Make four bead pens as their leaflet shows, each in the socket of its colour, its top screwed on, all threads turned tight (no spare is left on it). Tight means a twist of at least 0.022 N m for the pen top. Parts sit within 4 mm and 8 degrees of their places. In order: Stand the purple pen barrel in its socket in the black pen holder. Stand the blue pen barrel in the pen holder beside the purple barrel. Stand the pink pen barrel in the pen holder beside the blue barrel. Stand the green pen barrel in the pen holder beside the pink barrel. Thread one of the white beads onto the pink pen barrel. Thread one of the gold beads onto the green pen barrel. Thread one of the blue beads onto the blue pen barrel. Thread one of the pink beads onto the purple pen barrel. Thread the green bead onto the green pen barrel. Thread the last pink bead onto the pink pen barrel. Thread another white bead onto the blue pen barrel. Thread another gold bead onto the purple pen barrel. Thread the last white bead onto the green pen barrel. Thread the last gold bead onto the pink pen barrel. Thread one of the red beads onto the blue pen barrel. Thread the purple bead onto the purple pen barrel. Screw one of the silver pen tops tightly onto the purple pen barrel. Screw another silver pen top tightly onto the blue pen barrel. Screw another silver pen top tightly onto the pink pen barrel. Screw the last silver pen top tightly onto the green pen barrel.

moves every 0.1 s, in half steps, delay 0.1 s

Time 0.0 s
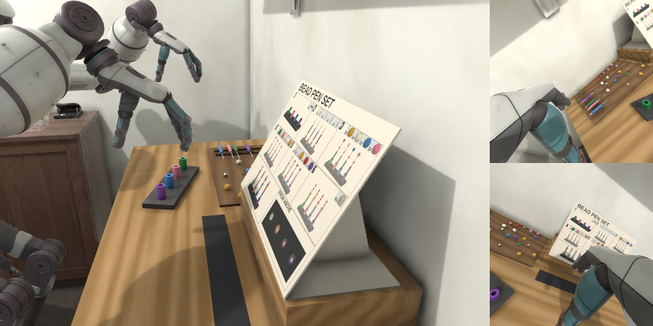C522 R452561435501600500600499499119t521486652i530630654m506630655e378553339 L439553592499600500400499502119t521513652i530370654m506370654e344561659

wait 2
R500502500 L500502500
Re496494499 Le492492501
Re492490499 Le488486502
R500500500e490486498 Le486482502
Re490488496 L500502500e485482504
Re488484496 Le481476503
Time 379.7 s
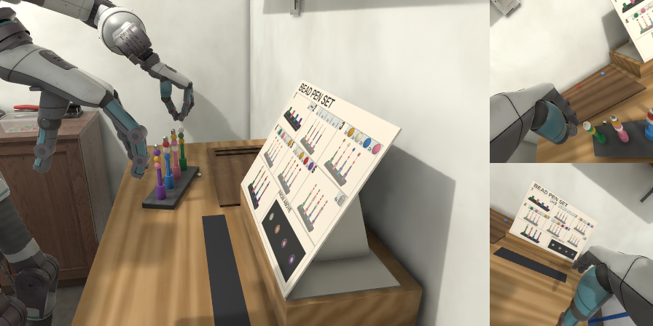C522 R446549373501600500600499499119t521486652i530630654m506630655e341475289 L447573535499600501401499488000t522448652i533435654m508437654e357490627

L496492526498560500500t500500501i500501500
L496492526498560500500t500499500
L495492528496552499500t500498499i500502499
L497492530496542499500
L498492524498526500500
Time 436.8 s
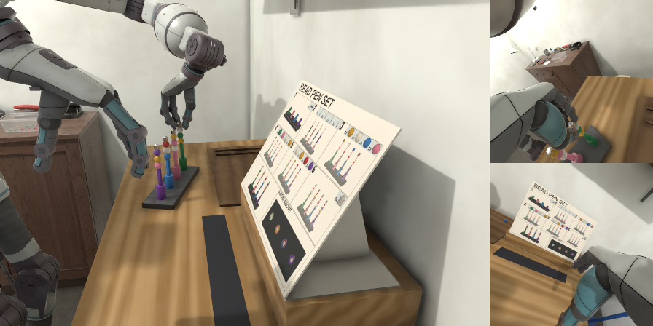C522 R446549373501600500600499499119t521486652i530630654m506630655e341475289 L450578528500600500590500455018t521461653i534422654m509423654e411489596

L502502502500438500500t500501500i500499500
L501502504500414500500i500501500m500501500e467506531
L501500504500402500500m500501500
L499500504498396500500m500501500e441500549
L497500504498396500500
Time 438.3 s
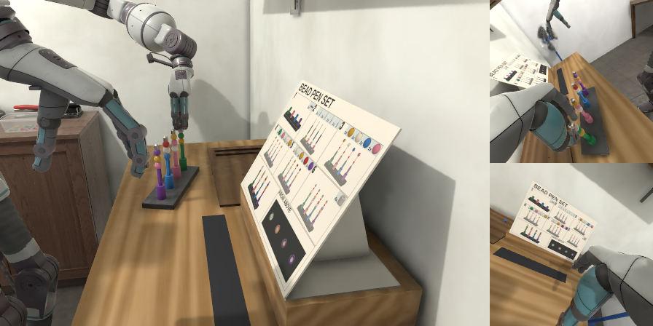C522 R446549373501600500600499499119t521486652i530630654m506630655e341475289 L449578529499600501466499594021t521463653i534422654m509421654e366483626

L496500497498442498500
L496500497498444498500e468510509
L496498497500444498500e469524505
L496500499500442498500
L500498500501440496500e484526499
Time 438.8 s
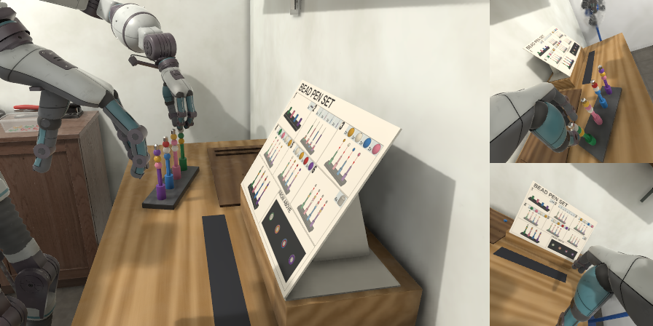C522 R446549373501600500600499499119t521486652i530630654m506630655e341475289 L448578528498600500424498565021t521463653i534422654m509421654e358486627

L500502498500440498500
L501500496500436498500
L503498496503426496500
L499500496502416498500
L501500496502406498500
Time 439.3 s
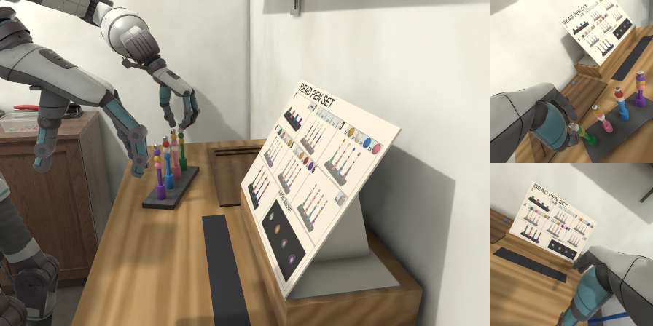C522 R446549373501600500600499499119t521486652i530630654m506630655e341475289 L448578528499600499401499510021t521463653i534422654m509421654e361496625

L503498496502400498500e573574451
L501500494502406498500e580568444
L503500496504418501500e576556446
L500500498506448501500
hold
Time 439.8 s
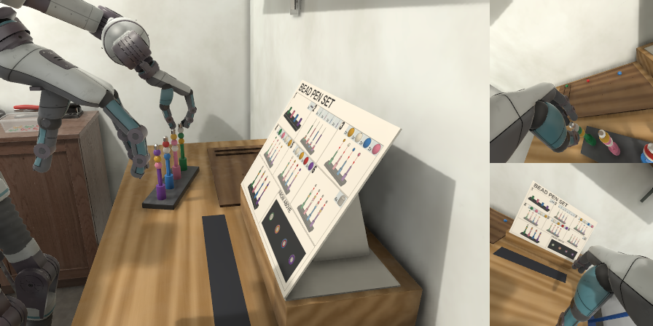C522 R446549373501600500600499499119t521486652i530630654m506630655e341475289 L449578528500600498423498436021t521463653i534422654m509421654e377510614

hold
hold
L500500500t500499500m500501500
L502500498500502500500t500495500i500504500m500505500
L502500498500504500500
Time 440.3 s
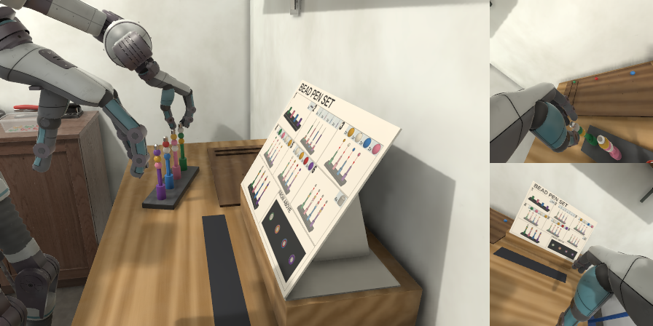C522 R446549373501600500600499499119t521486652i530630654m506630655e341475289 L448578528499600500425500433020t521462653i534422654m509422654e378511613

L500500500t500495500i500504500m500505500
L498500502500504500500t500496500i500504500m500505500
L500500502500508500500t500496500i500504500m500505500
L500500502500534500500t500496500i500505500m500505500
L500500500500562500500t500496500i500505500m500505500
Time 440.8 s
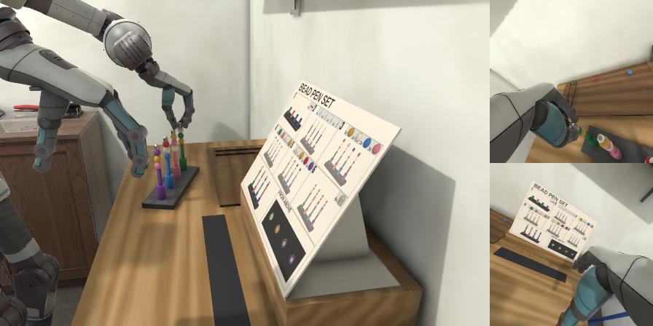C522 R446549373501600500600499499119t521486652i530630654m506630655e341475289 L449578527499600500421500438006t522455653i534428655m509430655e375509615

L498500502498586500500t500499500i499500500m500501500e432430554
L497500504498596500500t500495498i499501499m500501498
L499498506498596500500t501490496i499503498m500503497
L499498504496592499500t501488496i499506498m500505498
L502498502496582501500t500490497
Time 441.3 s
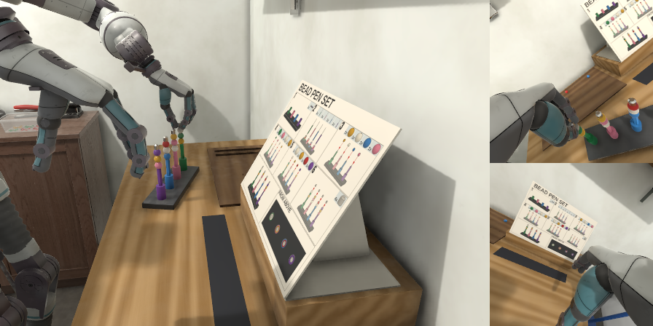C522 R446549373501600500600499499119t521486652i530630654m506630655e341475289 L448578528499600502401499512002t522453653i534429654m509432654e360493626

L502498502496570501500m499504498
L502498502496562501500t500490497
L502498502496558499500e501474504
L502498502496558499500
L504500503498556502500
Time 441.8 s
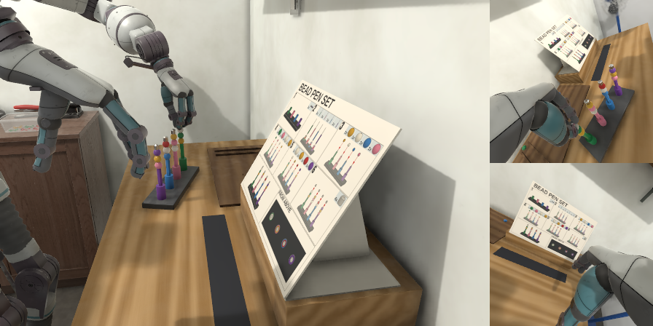C522 R446549373501600500600499499119t521486652i530630654m506630655e341475289 L449578528500600501425499566000t522452653i534430655m508433653e359486627

L504500501498556502500e523492494
L502500500500558502500
L504498499500562502500
L502500498498564502500
L502500498498570502500e550510480
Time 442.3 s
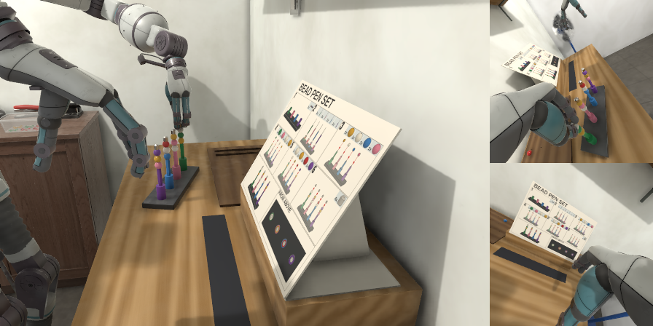C522 R446549373501600500600499499119t521486652i530630654m506630655e341475289 L449578529500600501469499595000t522451652i534430655m508433653e366487625

L502500498500582502500
L505498497502594502500
L503502496502600502500e591524452
L505500497502604502500
L505498497502604502500
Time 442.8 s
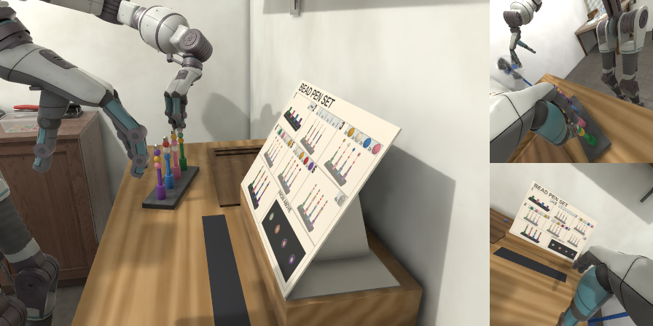C522 R446549373501600500600499499119t521486652i530630654m506630655e341475289 L450578529501600499546500589000t522451652i534429655m508433653e385491615

L503498494502604502500e589510438
L501498494504606503500
L501498496504606503500
L501500496504604501500e568498444
L501502496504602501500
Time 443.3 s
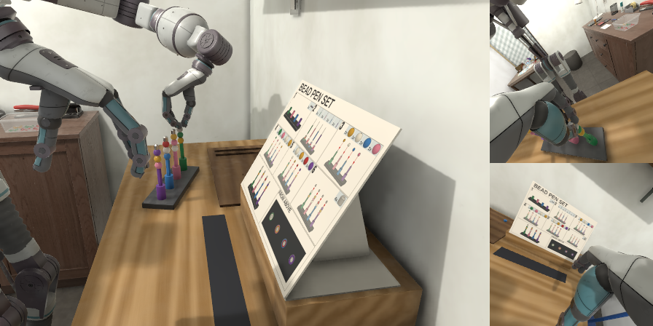C522 R446549373500600500600500499119t521486652i530630654m506630655e341475289 L450578528500600498599501515000t522451652i534429655m508433653e404493601

L499498496504594501500e547484459
L497498495504578501500t499491497i498507498m500503499e542466468
L500498498504546499500
hold
hold
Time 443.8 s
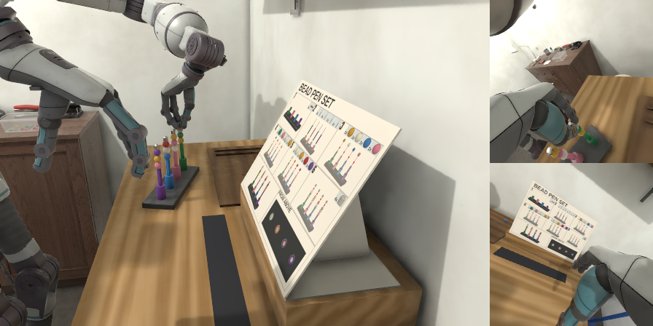C522 R446549372501600500600499499119t521486652i530630654m506630655e341475289 L450578527500600500588500453000t522451652i534430655m508433654e412488595

hold
hold
hold
Lt500493498i499505498
L500500500500498500500t500497499i500502499m500501499
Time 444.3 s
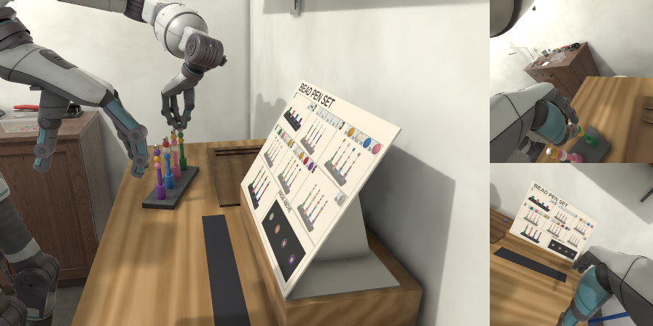C522 R446549373501600500600499499119t521486652i530630654m506630655e341475289 L450578528500600500588500453000t522451652i533430655m508433654e412488595

L500500500500496500500t500501500i500499500m500499500
hold
L500500502500496500500i499499500m500499500
L500498502500492500500t500501500m500499500e500494502
L500498500500466500500t500503500i500498500m500497500e492498509
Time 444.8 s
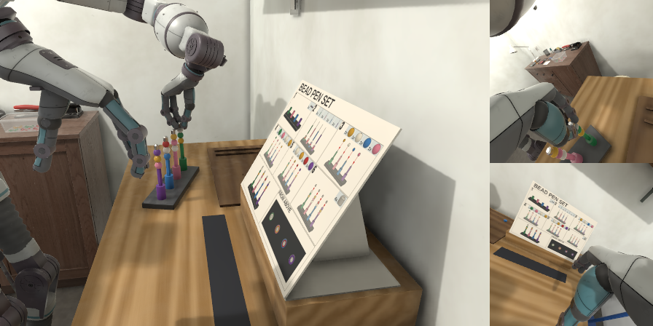C522 R446549373501600500600499499119t521486652i530630654m506630655e341475289 L450578528500600500590500456003t522453653i533427655m508432654e411488595

L502500500500438500500t500507500i500494499m500491500
L499502504498414502500t500508500i500492499m501488500
L499500504498402500500m501489501e452506543
L499500506498396500500i500498500m501497501
L499500504498396500500t500502501i500501501m500501501e432498554
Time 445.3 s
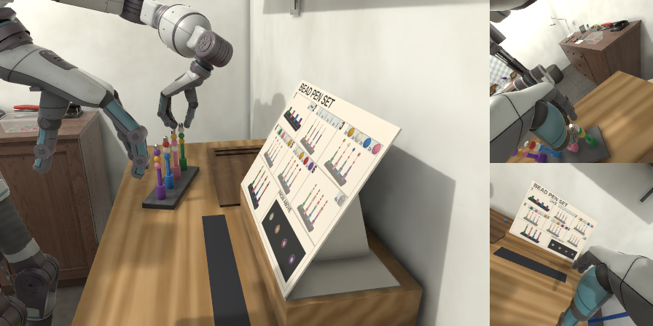C522 R446549373501600500600499499119t521486652i530630654m506630655e341475289 L450578528500600501598500520022t521461653i533419654m509419654e402490604

L499500504498396500500
L499498504498396500500i500502500e415490561
L497500504496396499500m500501500
L497500504496396497500
L498498502496398497500e408476552
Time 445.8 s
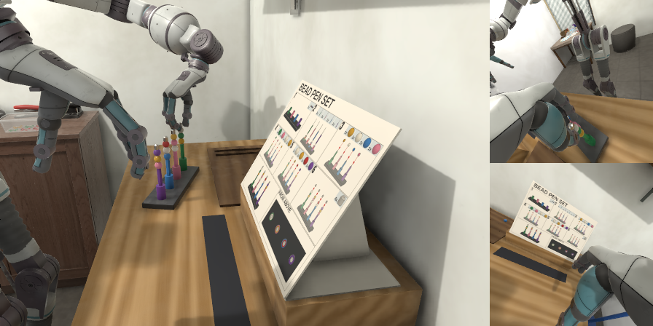C522 R446549373501600500600499499119t521486652i530630654m506630655e341475289 L450578528498600501541499591022t521463654i533421655m509421655e382488618

L496500501496404497500
L496498499497416495500
L496500499498428498500
L498500500498436498500
L498500500498440498500
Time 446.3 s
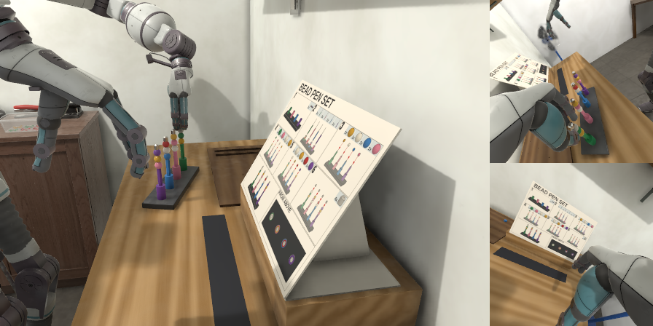C522 R446549373501600500600499499119t521486652i530630654m506630655e341475289 L449578529498600501466499594021t521463654i533422655m509421655e366483626

L496500499498442498500
L496498497498444498500e468512509
L496498497500446498500e468526507
L498502498500444498500
L500498500501440496500e484526499
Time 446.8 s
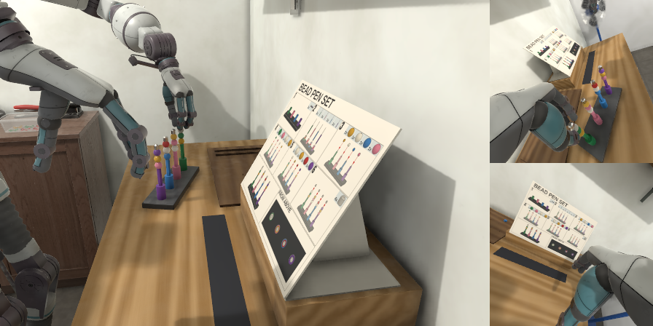C522 R446549373501600500600499499119t521486652i530630654m506630655e341475289 L448578528498600500424498565021t521463654i533422655m509421655e359486627

L500500500501438496500
L498500498502434498500
L501498496502426498500
L501500496502416498500
L501502496502408498500
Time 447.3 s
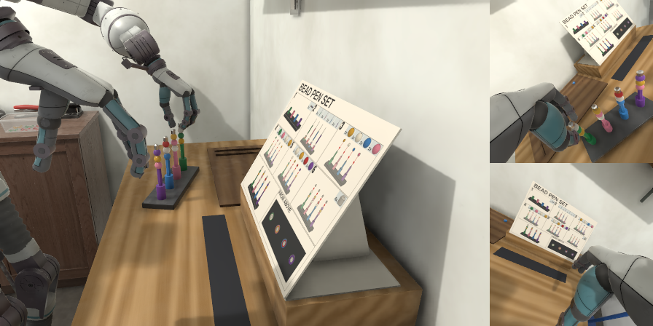C522 R446549373501600500600499499119t521486652i530630654m506630655e341475289 L448578528498600499400498510021t521463654i533422655m509421655e362495625

L503500496502402498500e573572451
L503498496504406499500
L501500496504418501500e576556444
L499502496504448501500
L500498498
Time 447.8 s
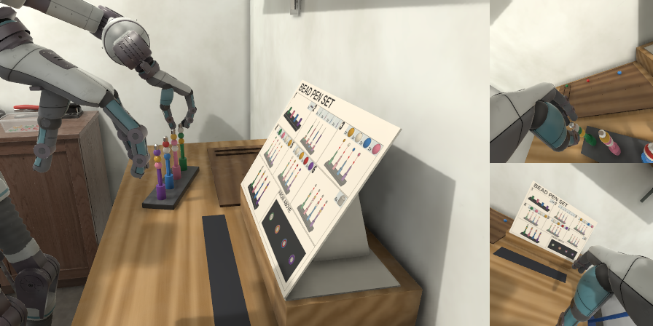C522 R446549373501600500600499499119t521486652i530630654m506630655e341475289 L449578527500600498423498436021t521463654i533422655m509421655e377509614

L498500500504496501500
hold
hold
L502502500t500497500i500501500m500502500
L502502500500502500500t500494500i500505500m500505500
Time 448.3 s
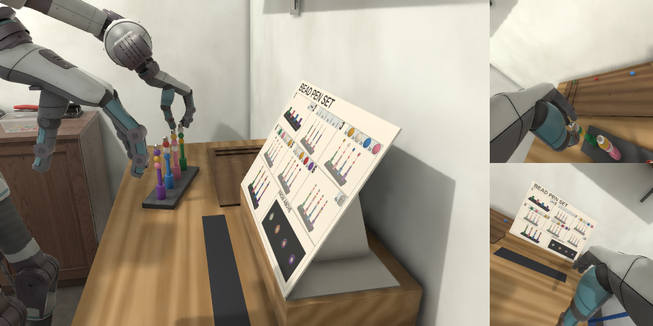C522 R446549373501600500600499499119t521486652i530630654m506630655e341475289 L448578527500600500426499433021t521463654i533422655m509421655e378510613

L500500500500504500500t500494500m500506500
Lt500494500i500505500m500506500
L500500500500502500500t500494500i500505500m500506500
L500500500500508500500t500494500i500505500m500506500
L500500500500534500500t500499500i500501500m500506500
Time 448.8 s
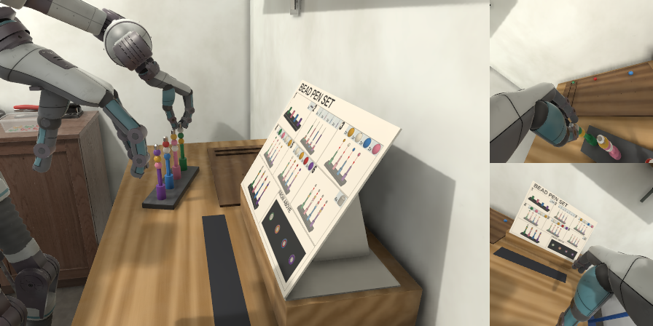C522 R446549373501600500600499499119t521486652i530630654m506630655e341475289 L449578527500600500424499435005t521455654i534428655m509430655e377509613

L500500502500562500500t500495498i500502499m500501499
L497500504500586500500t501491496i499504498m500502497e435430552
L497500506498598500500t501486495i499506498m499503497
L499498506496596499500t501488496
L499498504496592499500m500504498
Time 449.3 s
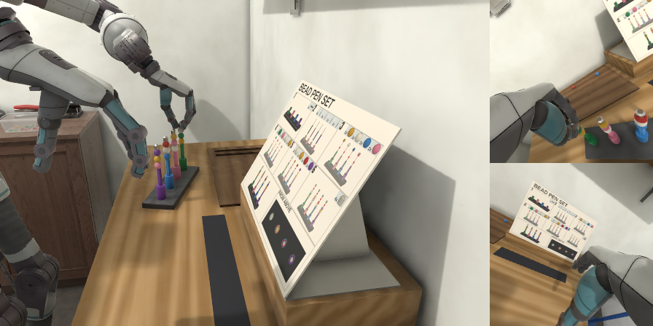C522 R446549373501600500600499499119t521486652i530630654m506630655e341475289 L448578528499600502400499495000t522451652i534429655m509432654e363495624

L502498502496582499500
L504498503496570499500
L502498502496562501500
L502498500498558502500
L502498502498556502500e514476500
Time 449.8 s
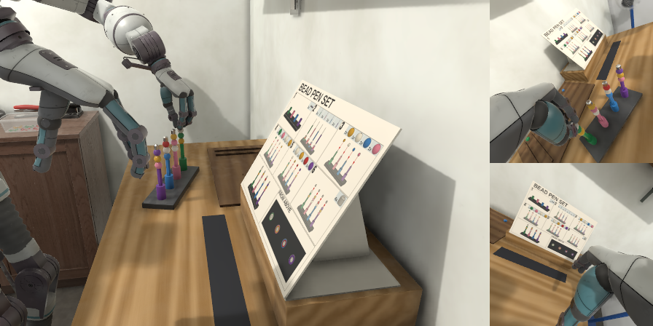C522 R446549373501600500600499499119t521486652i530630654m506630655e341475289 L448578528499600501419499558000t522450652i534429655m509433653e358487627

L504500503498556502500
L506498503498554500500
L504500501498556500500
L502500500500560502500
L502498498500564502500
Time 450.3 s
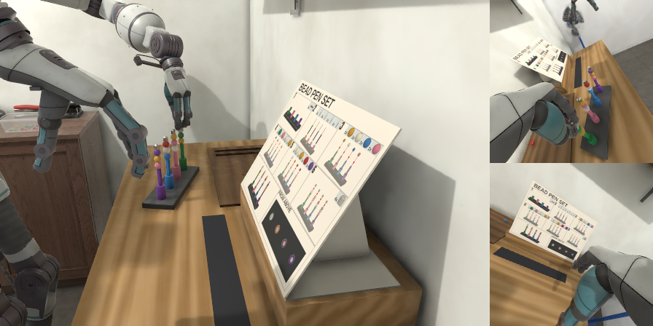C522 R446549373501600500600499499119t521486652i530630654m506630655e341475289 L449578529500600500457500590000t522450652i534429655m509433653e364485626

L503498496500568502500
L505500497500580502500e564518470
L504500499500594502500
L505498497500602502500
L503502496501604504500e594524447
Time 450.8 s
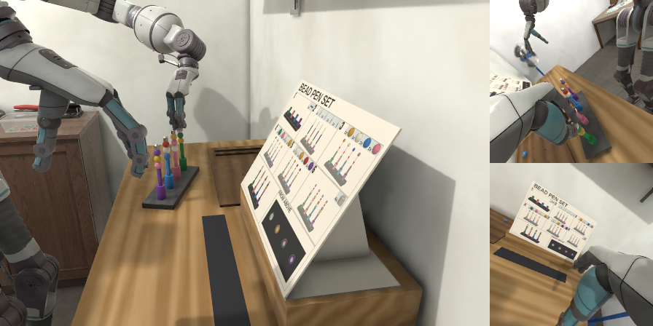C522 R446549373501600500600499499119t521486652i530630654m506630655e341475289 L450578529501600499527500596000t522450652i534429655m509433653e380491618

L503500496504604503500
L503498496504604503500e591510440
L503498494504600503500
L503498494504594503500e574492443
L501500496504594501500i498507498m500502500e567484448
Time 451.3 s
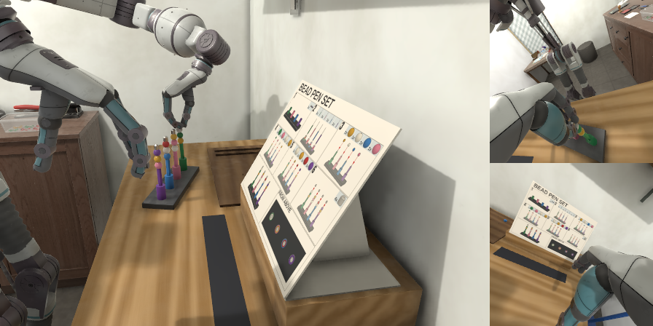C522 R446549373501600500600499499119t521486652i530630654m506630655e341475289 L450578528500600498593501537000t522450652i534429655m509433653e400493604

L501498496504600501500
L499502496504596501500
L501498496502586500500e538482466
L498498498502558500500
L498498498502526500500e516482488
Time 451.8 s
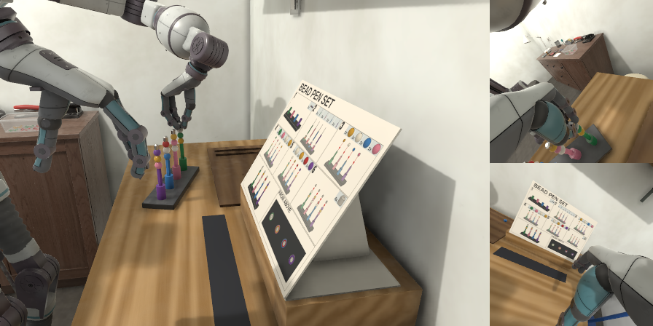C522 R446549373501600500600499499119t521486652i530630654m506630655e341475289 L450578528499600499591500458000t522450652i534429655m509434654e411489596

L498502500
L502498500502502500500
L502498500
hold
hold
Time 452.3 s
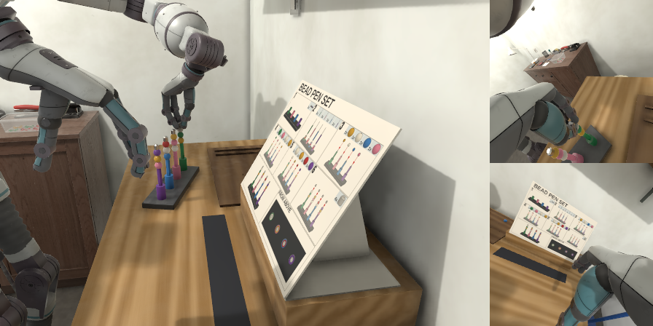C522 R446549373501600500600499499119t521486652i530630654m506630655e341475289 L450578528499600500588501453000t522450652i534429655m509434654e412488595

hold
L500500500500498498500t500496499i499504499m500501500
Lt500501500i500499500m500499500
L500500502500496500500
Li500499500m500499500
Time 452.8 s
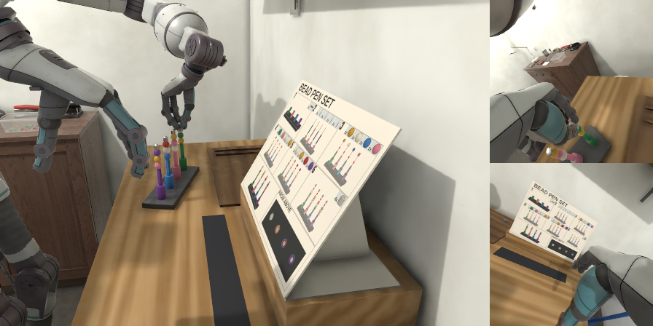C522 R446549373501600500600499499119t521486652i530630654m506630655e341475289 L450578528500600500589500454002t522452653i534427655m509433654e412488595

L500500500500496500500t500501500m500498500
L500500500500492500500t500502500i500499500m500498500
L500500500500466500500t500505500i499495499m500493500
L502500502500438500500t500509500i499492499m500487500
L501500504500416500500i499493499m500487501e467506531
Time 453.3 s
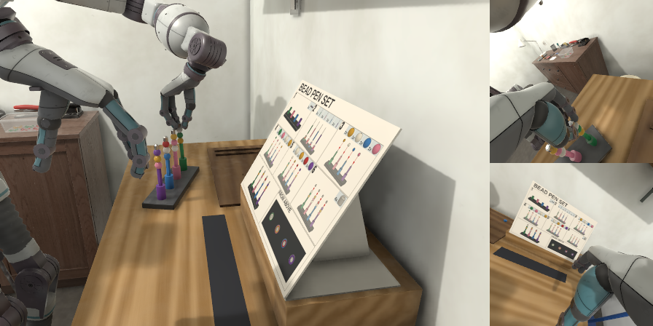C522 R446549372501600500600499499119t521486652i530630654m506630655e341475289 L450578528500600500597501477013t522457653i534422655m509425654e409490597

L501500504498402500500i500498500m500494501
L499500504498396500500t499502500i500502500m500501500e441502551
L499500504498396500500m500503500
L499498504498396500500t500501501
L497498504496394499500e415490561
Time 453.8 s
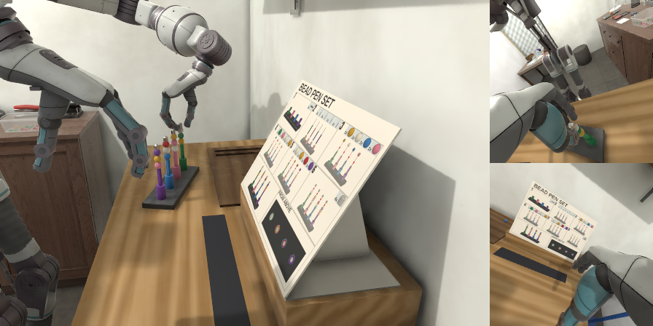C522 R446549373501600500600499499119t521486652i530630654m506630655e341475289 L450578528499600502578500562021t521462653i534421654m509421654e395490609

L497500504496394497500
L497498504496396497500
L496500501496400497500e411478550
L496498501496404497500
L498498500496416497500
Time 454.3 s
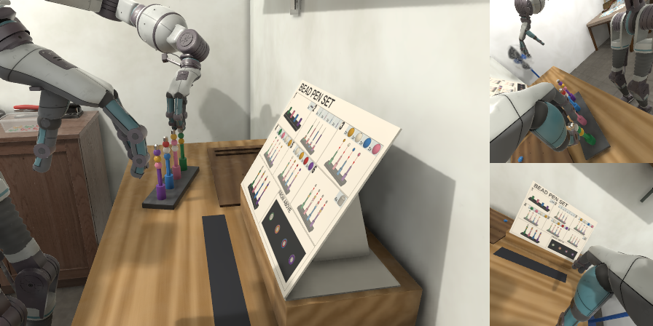C522 R446549373501600500600499499119t521486652i530630654m506630655e341475289 L450578529499600501498499600021t522463654i534421654m509421654e373485622

L498498500496430497500
L498500500498436498500
L496500499498440498500
L496500497498442498500
L496500497500444498500e468512509
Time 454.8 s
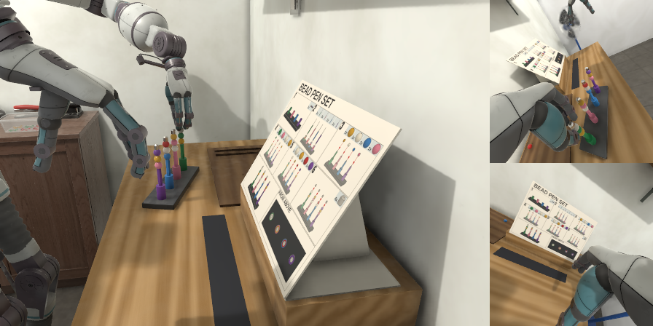C522 R446549373501600500600499499119t521486652i530630654m506630655e341475289 L449578529498600500443499582021t522463654i534421654m509421654e363483627

L496500497500444498500e471526505
L498500498500442498500e473532504
L500498498501440496500
L500498498501440496500
L500500498500436498500
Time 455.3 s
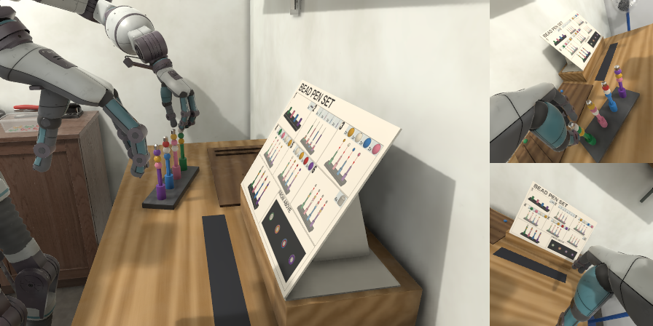C522 R446549373501600500600499499119t521486652i530630654m506630655e341475289 L448578528498600499409499542021t522463654i534421654m509421654e358489627

L500500498502426498500
L501500496502416498500
L501500496502406498500e556564465
L501498496502400498500
L501498494504406499500
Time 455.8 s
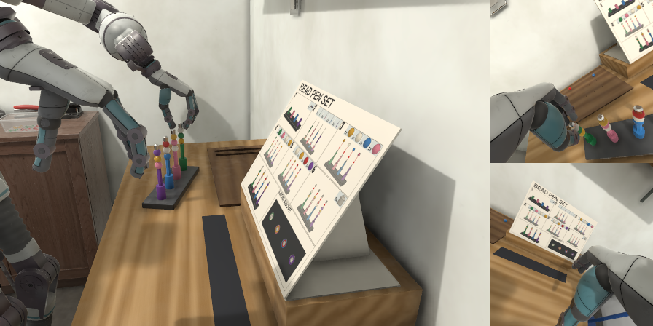C522 R446549373501600500600499499119t521486652i530630654m506630655e341475289 L448578528499600498403498475021t522463654i534421654m509421654e364499623

L501500494504418501500e576560444
L501500496504448501500
hold
hold
hold
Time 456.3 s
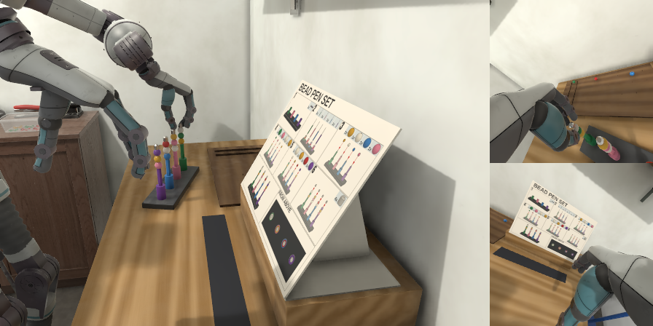C522 R446549373501600500600499499119t521486652i530630654m506630655e341475289 L449578527500600499426499433021t522463654i534421654m509421654e378511613

Lt500498500i500501500m500501500
L502500500502502500500t500494500i500504500m500504500
L502500500500504500500i500504500m500505500
L500500500500504500500t500494500i500504500m500505500
Lt500495500i500505500m500505500
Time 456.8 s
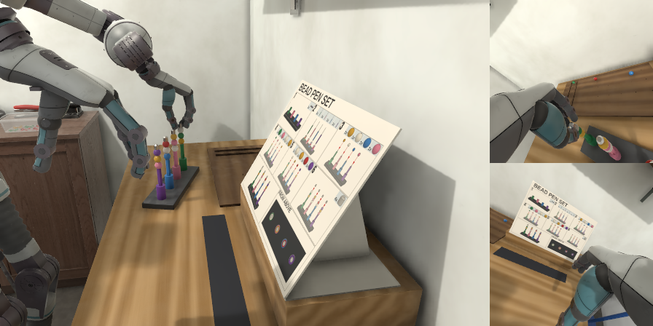C522 R446549373501600500600499499119t521486652i530630654m506630655e341475289 L449578527499600500424499435011t522457654i534425654m509426654e377510613

L500500500500508500500t500495500m500505500
L500500500500534500500t500495500i500505500m500505500
L500500502500562500500t500500499i500500499m500502500
L497500504500586500500t500495498i499502499m500501499e434428554
L497500504498598500500t500490496i499504498m500503498
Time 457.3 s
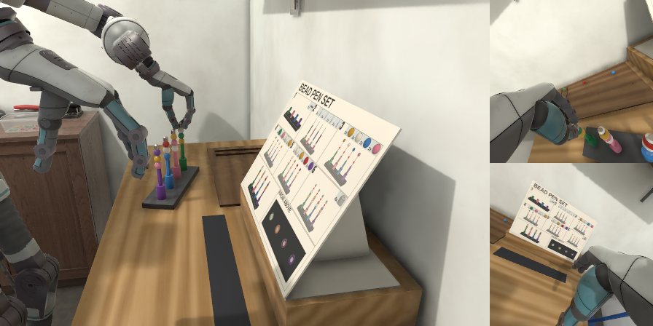C522 R446549373501600500600499499119t521486652i530630654m506630655e341475289 L449578527499600501405499469004t522454653i534428654m509431655e370502620

L499498504496596499500t501487496i499506499m500504498
L499498504496590499500i499506498
L501498504496582499500
L502500502496570501500
L502498502496562501500
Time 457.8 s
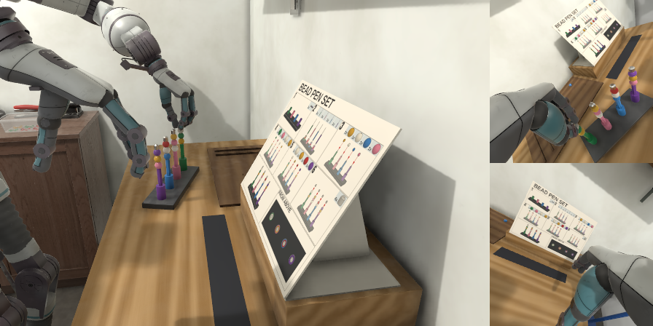C522 R446549373501600500600499499119t521486652i530630654m506630655e341475289 L449578528499600501410499544001t523451653i534429654m509431654e358489627

L502498500496560501500
L502498502498558500500e512476500
L504500503498554500500
L504500501498554502500
L502500500498556502500
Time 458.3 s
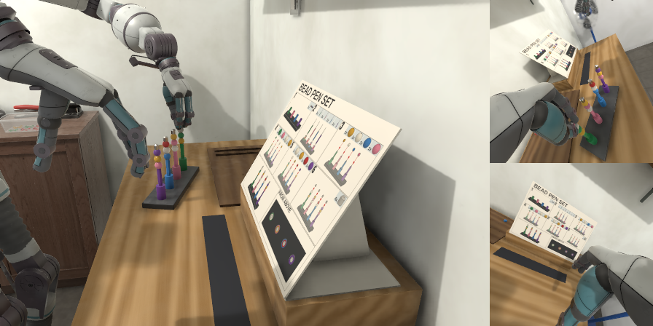C522 R446549373501600500600499499119t521486652i530630654m506630655e341475289 L449578529500600501444499583001t523451653i534429654m509432654e361485627

L502500500500560502500
L502500498500564502500
L503500496500568502500e552508480
L502500498500580502500
L504500499500592502500
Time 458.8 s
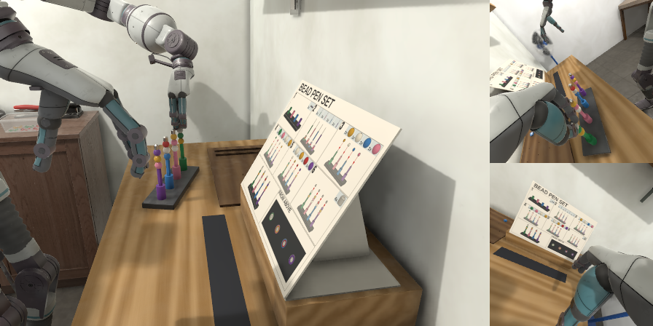C522 R446549373501600500600499499119t521486652i530630654m506630655e341475289 L449578529501600500501500600000t523451653i534429654m509432654e372487623

L503500496499600504500e591522452
L503500496501604504500
L503498496504606503500
L503500494504606503500e591512438
L501500494504604503500
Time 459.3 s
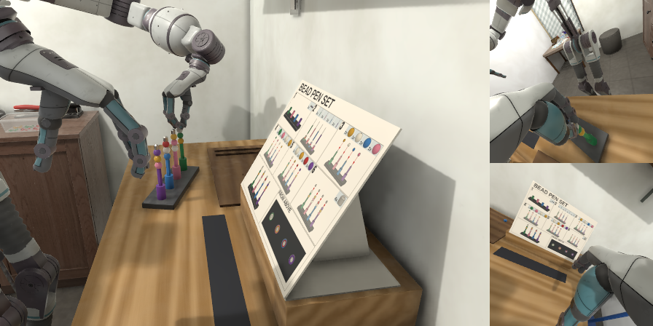C522 R446549373501600500600499499119t521486652i530630654m506630655e341475289 L450578528501600498580500559000t523451653i534428654m509432654e393492610

L501498496504604503500
L501500496504604501500t499490496m500502499e566498444
L501500496504604501500
L499498496504596501500e547486459
L496500497504580501500e542466466
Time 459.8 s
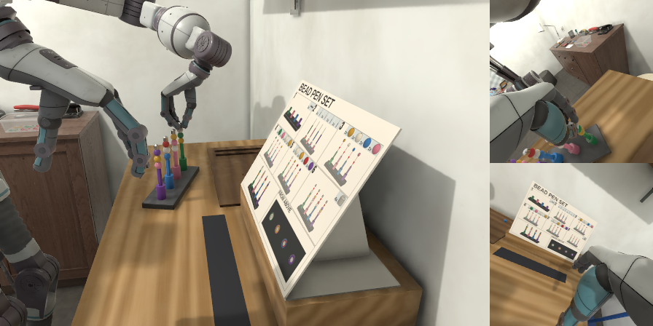C522 R446549373500600500600500499119t521486652i530630654m506630655e341475289 L450578528499600498596500473000t523451652i534428654m509432653e408492598

L500498500504548501500
hold
hold
Lt498492498m499500500
Lt499493498i499504499m500501500
